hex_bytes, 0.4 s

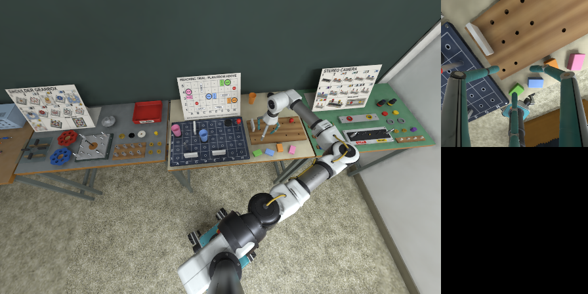R 274 918 577, 0 100 1, 58 1 -81, 80, tips 0 -46 199, 40 23 199, -40 23 199. Base. Head -36 62. Camera 1029, 0 89 46, 100 0 0

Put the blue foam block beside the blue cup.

70AB7F9208008008008AF800800800800800800800800800800800800800800
